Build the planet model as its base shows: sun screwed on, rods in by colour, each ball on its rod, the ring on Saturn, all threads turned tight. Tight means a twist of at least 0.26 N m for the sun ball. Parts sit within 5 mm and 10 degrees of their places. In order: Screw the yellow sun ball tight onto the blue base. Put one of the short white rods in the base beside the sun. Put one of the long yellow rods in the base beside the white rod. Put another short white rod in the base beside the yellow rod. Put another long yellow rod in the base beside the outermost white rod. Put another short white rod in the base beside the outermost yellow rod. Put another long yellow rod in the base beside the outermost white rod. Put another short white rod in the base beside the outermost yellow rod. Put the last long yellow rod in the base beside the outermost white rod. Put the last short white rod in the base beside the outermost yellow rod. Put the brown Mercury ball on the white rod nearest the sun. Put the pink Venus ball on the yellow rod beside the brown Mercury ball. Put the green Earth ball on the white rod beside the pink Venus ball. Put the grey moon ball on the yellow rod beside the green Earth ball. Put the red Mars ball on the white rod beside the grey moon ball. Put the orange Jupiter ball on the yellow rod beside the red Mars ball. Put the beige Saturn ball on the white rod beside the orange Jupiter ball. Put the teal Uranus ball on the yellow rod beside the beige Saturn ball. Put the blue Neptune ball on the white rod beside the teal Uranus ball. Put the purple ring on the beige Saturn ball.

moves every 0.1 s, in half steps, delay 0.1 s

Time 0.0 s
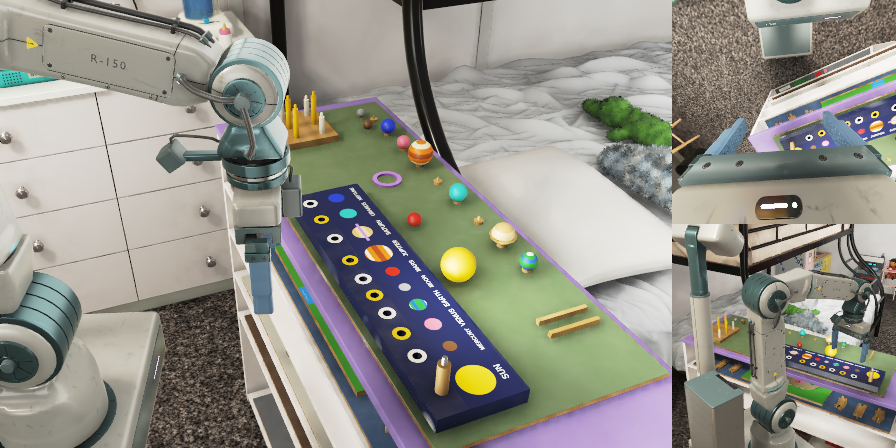C534 R474623410500600500496500600110e387553416

hold
B500500501
B500500505
B500500511
B500500519
B500500525
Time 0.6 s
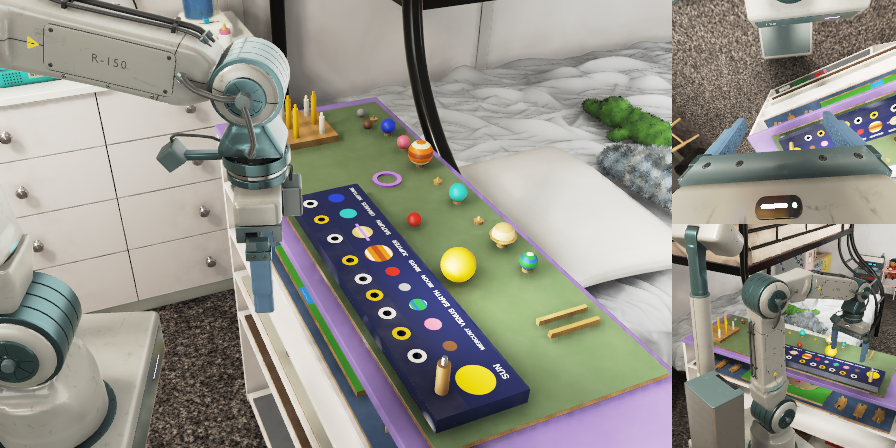C534 R474623411501600500495500600110e387553416

B500500530
B500500534
B500500539
B500500544
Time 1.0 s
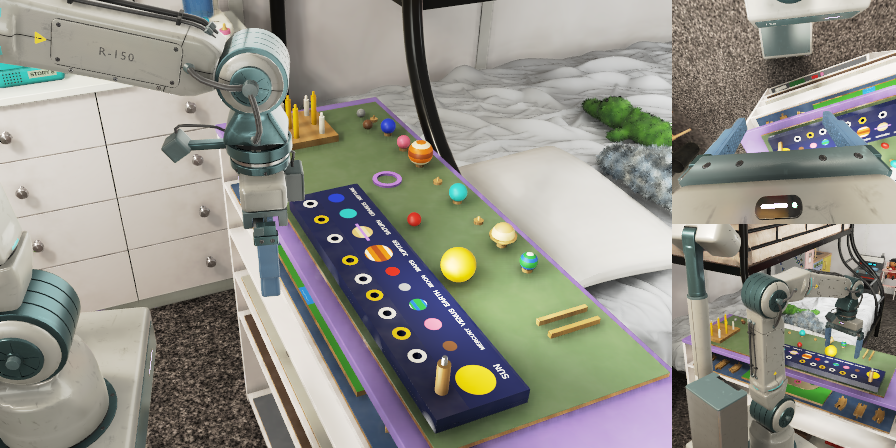C534 R475623419501600500486500599110e387553417

B500500549
R499500503 B500500554
B500500559
B500500563
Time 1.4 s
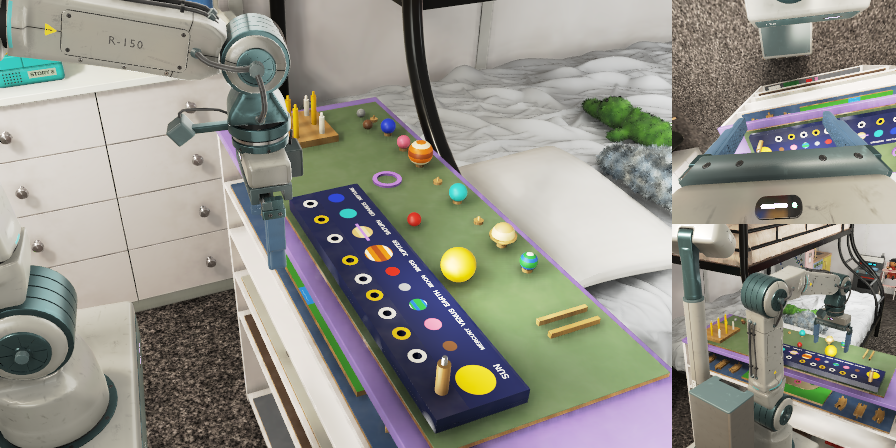C534 R474623430501600500475500597110e387553417

B500500567
B500500571
B500500575
B500500578
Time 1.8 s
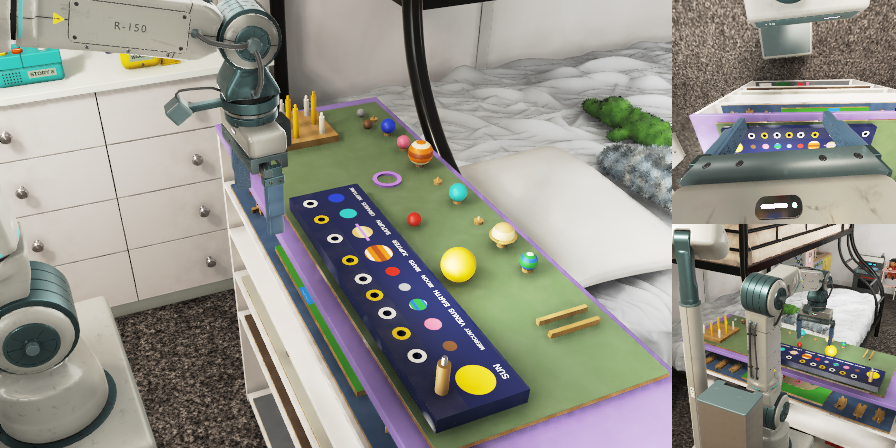C534 R469623449501600500455500589110e387553418

B500500581
B500500583
B500500586
B500500588
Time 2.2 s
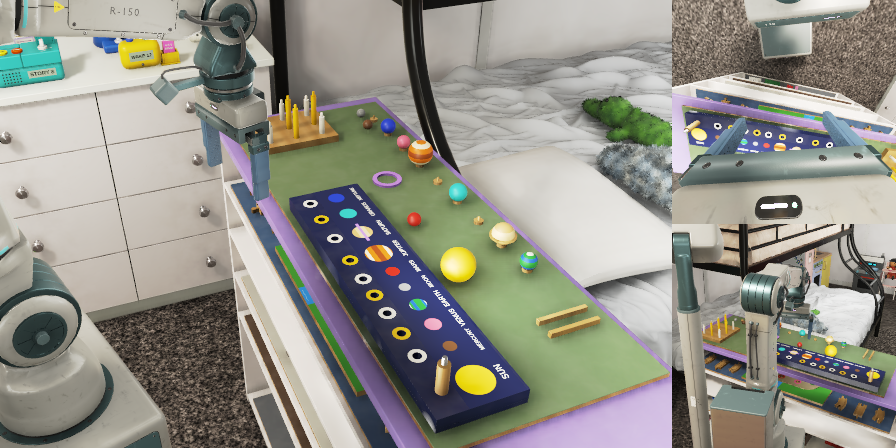C534 R459623468501600500436500577110e387553419

B500500589
B500500590
B500500591
B500500592
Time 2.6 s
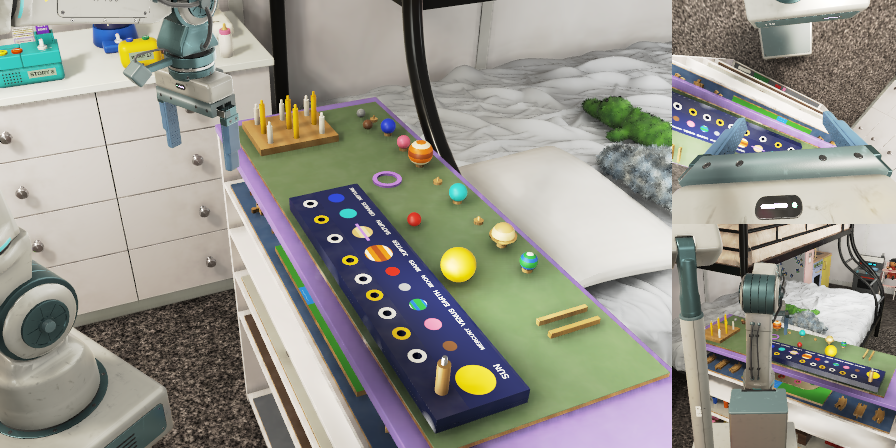C534 R444623485501600500419500558110e386553420

B500500592
B500500591
B500500590
B500500589
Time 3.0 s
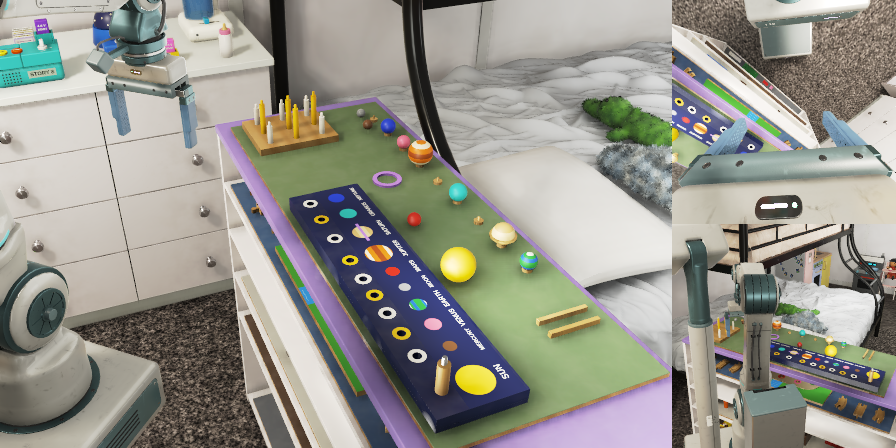C534 R424623499500600500406500535110e385553421

B500500588
B500500586
B500500584
B500500581
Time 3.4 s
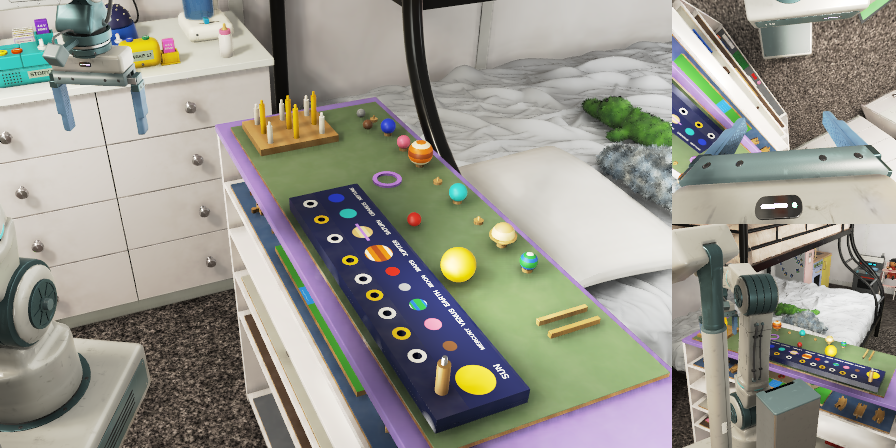C534 R405623506500600500401500514110e384553421

B500500578
B500500575
B500500571
B500500567
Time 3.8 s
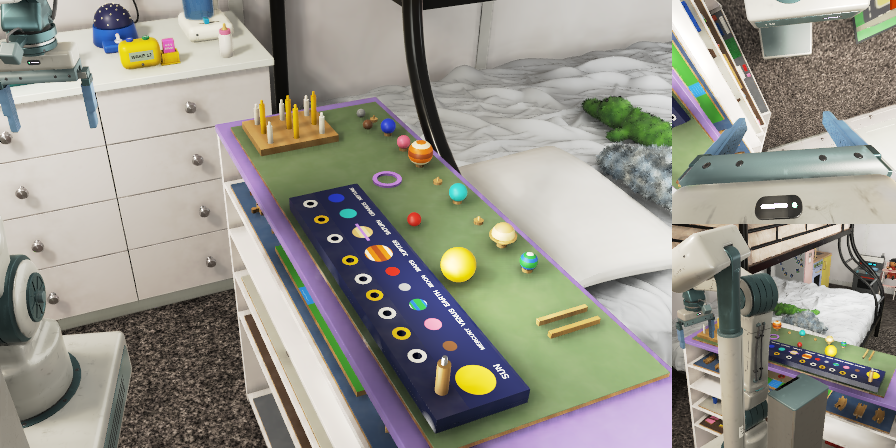C534 R381623509500600500401500488110e383553422

B500500563
B500500559
B500500554
B500500549
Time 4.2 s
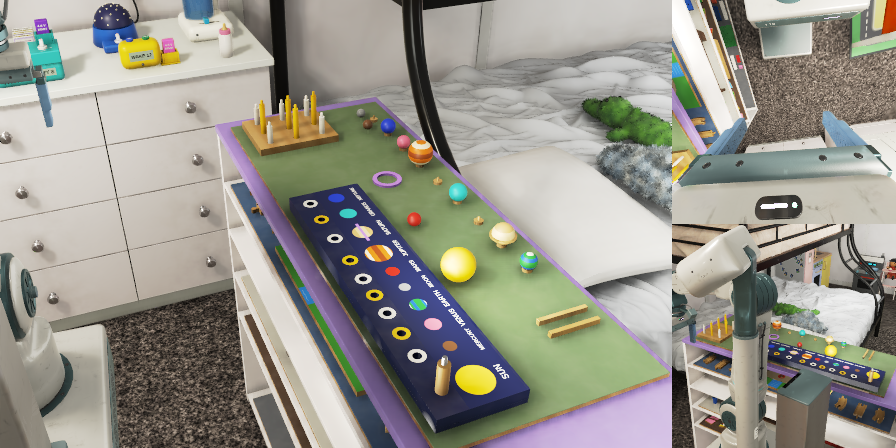C534 R364623507500600501405500470110e382553422

B500500544
B500500539
B500500533
R501500502 B500500528
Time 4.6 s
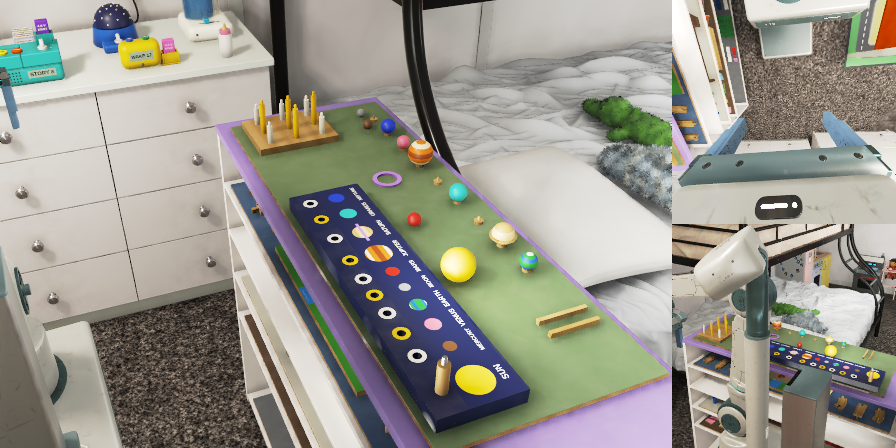C534 R353623504500600501410500457110e381553421

B500500523
B500500517
R503500501 B500500511
hold
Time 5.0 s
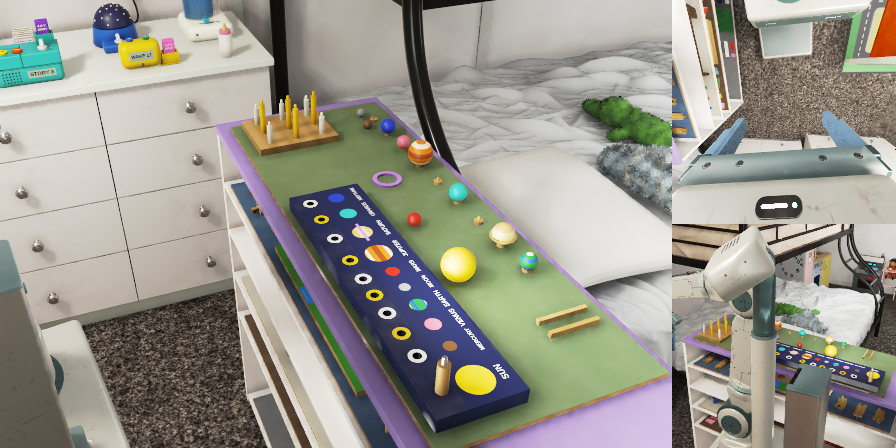C534 R347623502500600501412500452110e381553421

B501500499
B502500493
B504500486
B507500477
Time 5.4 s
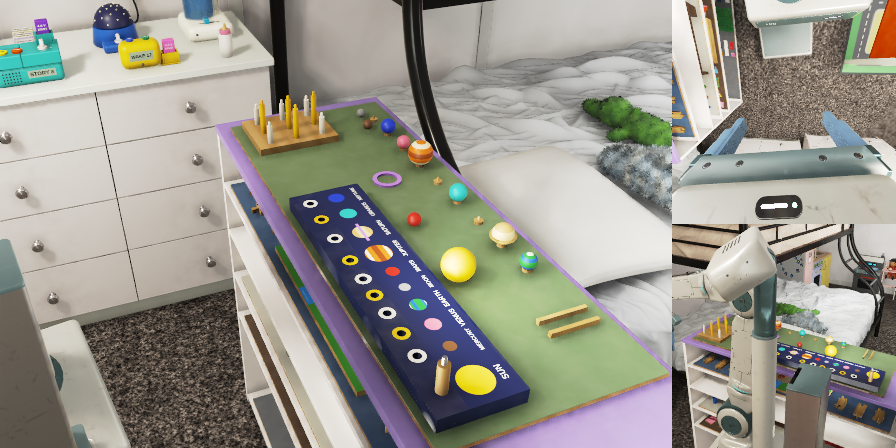C534 R347623502500600501413500451110e381553422

B509500470
B511500464
B513500459
B515499453
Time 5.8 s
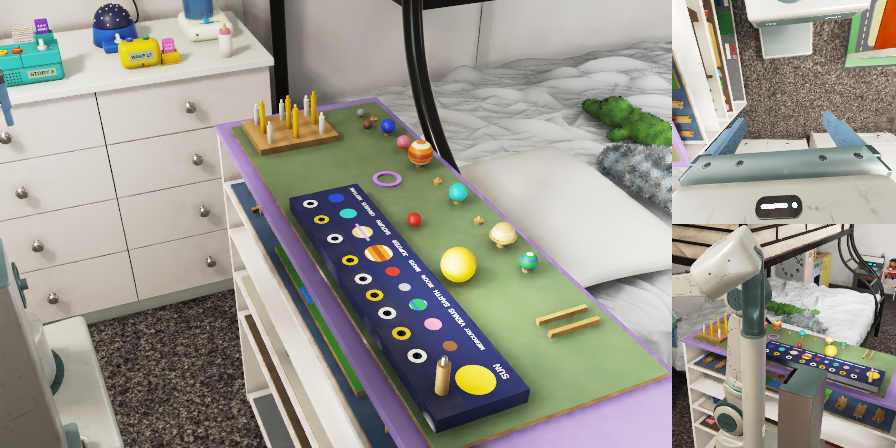C534 R352623508500600501409500458110e379553425

R501500502 B516499448
B518499442
B520499438
B521499432
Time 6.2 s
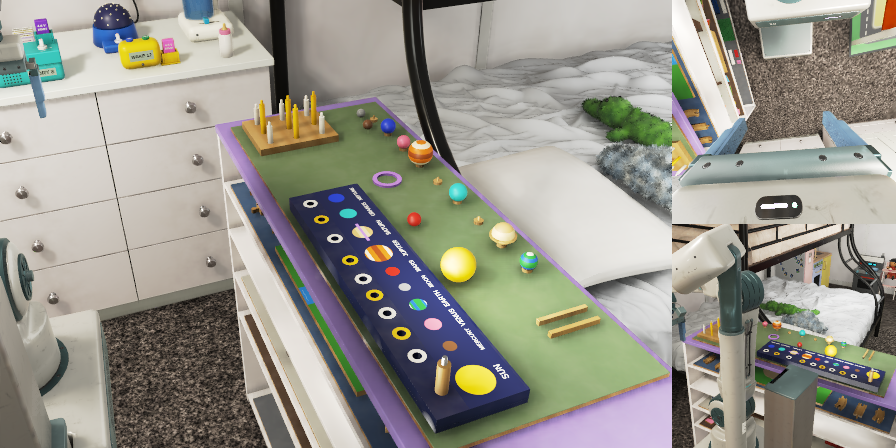C534 R363623517500600501404500471110e378553431

B522498428
B524498424
B525498421
B526498419
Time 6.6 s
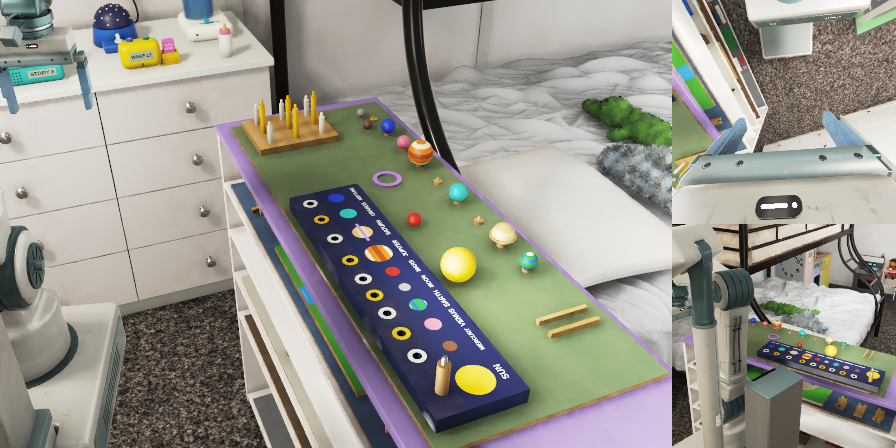C534 R377623526500600501401500489110e377553440

B527498415
R502500499 B527498413
B528497412
B528497411
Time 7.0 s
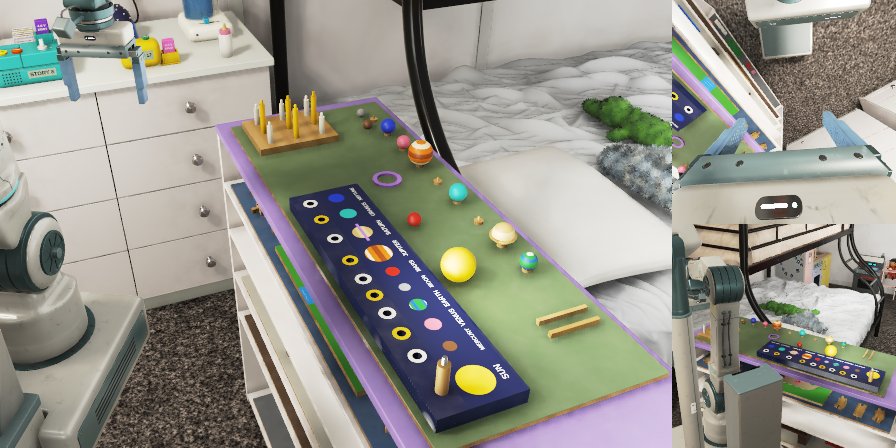C534 R402623535500600500401500516110e378553451

B528497412
B528497414
B528497414
B527497415
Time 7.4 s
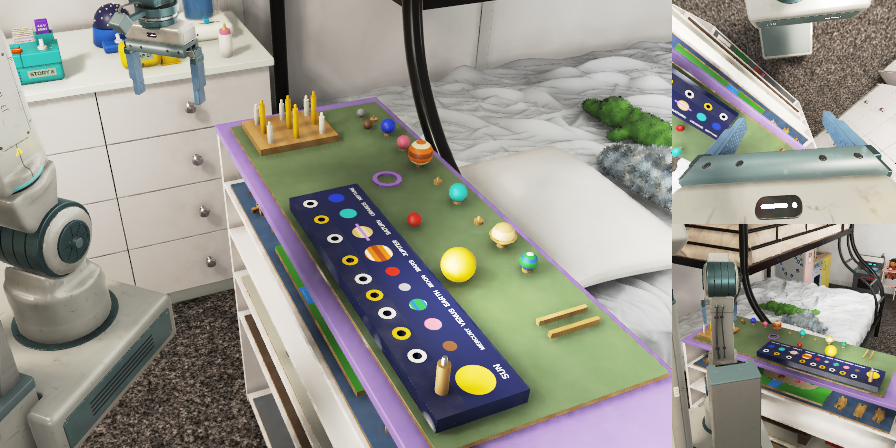C534 R427623537500600500409500541110e383553462

B526497416
B526497419
B525498422
B524498426
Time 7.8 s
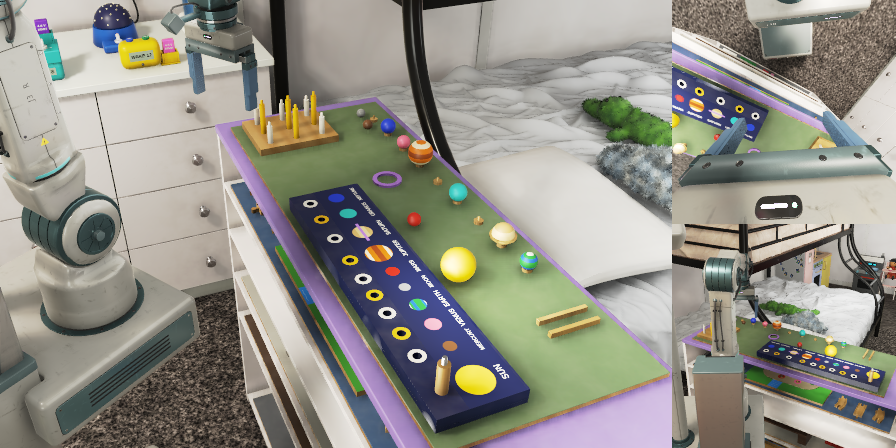C534 R451623532501600500422500562110e389553471

B523498428
B522498431
B520498436
B518498442
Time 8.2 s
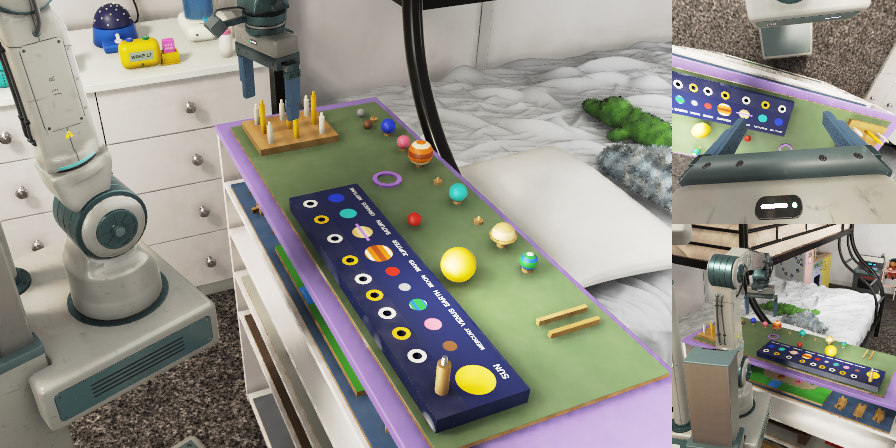C534 R468623525501600500435500576110e397553477

B517498446
B515498452
B513498458
B511499464
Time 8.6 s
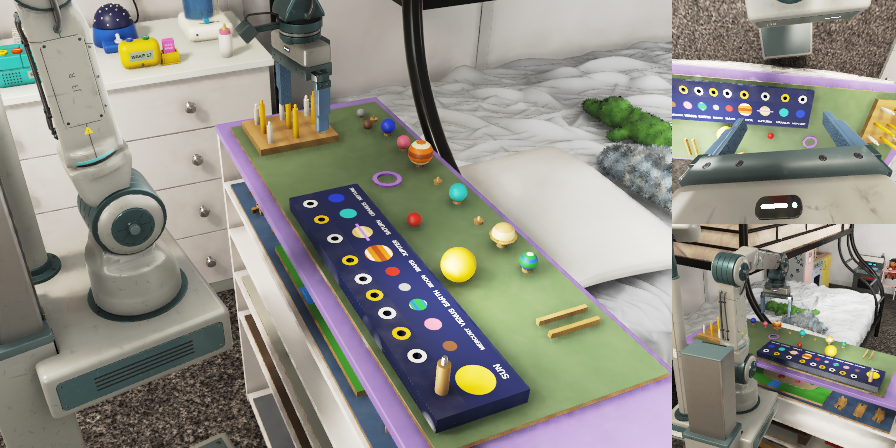C534 R483623516500600500450500586110e403553481

B509499470
R501500502 B507499476
B505499482
R498500501 B503499488
